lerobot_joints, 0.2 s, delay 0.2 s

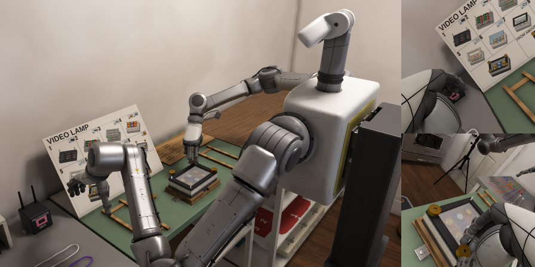R joints 69 44 -84 79 -56 58 98, 560 -52 79, -1 1 -100, -41 91 2, 18, tips 16 34 134, 25 69 136, 7 66 134, -11 47 60. L joints 9 46 6 127 42 -93 25, 541 439 163, 0 0 -100, -100 0 0, 104, tips 7 24 126, 25 -126 126, 7 -126 127, -11 -127 123. Torso joints 796. Base. Camera -246 914 830, 56 -70 -45, -78 -63 1
{"right_j1.pos": 68.9, "right_j2.pos": 43.6, "right_j3.pos": -83.7, "right_j4.pos": 79.2, "right_j5.pos": -56.5, "right_j6.pos": 58.3, "right_j7.pos": 97.7, "right_grip.pos": 17, "right_thumb_x.pos": 15.8, "right_thumb_y.pos": 33.9, "right_thumb_z.pos": 134.1, "right_index_x.pos": 25.5, "right_index_y.pos": 69.3, "right_index_z.pos": 136.1, "right_middle_x.pos": 7.1, "right_middle_y.pos": 66.5, "right_middle_z.pos": 134.5, "right_ring_x.pos": -11.0, "right_ring_y.pos": 46.9, "right_ring_z.pos": 60.1, "left_j1.pos": 8.8, "left_j2.pos": 46.3, "left_j3.pos": 5.8, "left_j4.pos": 127.4, "left_j5.pos": 41.7, "left_j6.pos": -92.7, "left_j7.pos": 24.9, "left_grip.pos": 100, "left_thumb_x.pos": 7.1, "left_thumb_y.pos": 23.7, "left_thumb_z.pos": 126.4, "left_index_x.pos": 24.9, "left_index_y.pos": -125.6, "left_index_z.pos": 126.1, "left_middle_x.pos": 6.5, "left_middle_y.pos": -126.1, "left_middle_z.pos": 126.7, "left_ring_x.pos": -11.3, "left_ring_y.pos": -126.8, "left_ring_z.pos": 123.2, "t1.pos": 796.4, "forward.pos": 0.0, "left.pos": 0.0, "turn_left.pos": 0.0}

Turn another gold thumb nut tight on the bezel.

{"right_j1.pos": 76.4, "right_j2.pos": 29.4, "right_j3.pos": -87.5, "right_j4.pos": 60.7, "right_j5.pos": -57.8, "right_j6.pos": 91.9, "right_j7.pos": 54.6, "right_grip.pos": 22, "right_thumb_x.pos": 14.7, "right_thumb_y.pos": 30.3, "right_thumb_z.pos": 133.8, "right_index_x.pos": 25.0, "right_index_y.pos": 72.5, "right_index_z.pos": 135.8, "right_middle_x.pos": 7.0, "right_middle_y.pos": 69.8, "right_middle_z.pos": 133.9, "right_ring_x.pos": -11.0, "right_ring_y.pos": 47.0, "right_ring_z.pos": 60.2, "left_j1.pos": 8.8, "left_j2.pos": 46.3, "left_j3.pos": 5.9, "left_j4.pos": 127.5, "left_j5.pos": 41.7, "left_j6.pos": -92.7, "left_j7.pos": 24.9, "left_grip.pos": 100, "left_thumb_x.pos": 7.2, "left_thumb_y.pos": 23.1, "left_thumb_z.pos": 126.1, "left_index_x.pos": 24.9, "left_index_y.pos": -125.7, "left_index_z.pos": 126.1, "left_middle_x.pos": 6.5, "left_middle_y.pos": -125.5, "left_middle_z.pos": 127.0, "left_ring_x.pos": -11.2, "left_ring_y.pos": -126.4, "left_ring_z.pos": 123.1, "t1.pos": 796.5, "forward.pos": 0.2, "left.pos": 0.0, "turn_left.pos": 0.0}
